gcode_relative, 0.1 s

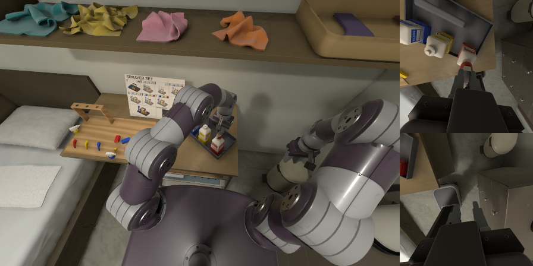R 329 -360 282, 0 0 -100, 0 -100 0, 31. L 481 -50 231, -5 2 -100, -43 -90 0, 16. Base. Camera 13 6 909, 55 6 -84, 11 -99 0

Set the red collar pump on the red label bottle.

T2 G91 G1 X0.4 Y-0.2 Z-0.8 A0.0 B0.0 C-0.3 S0.0
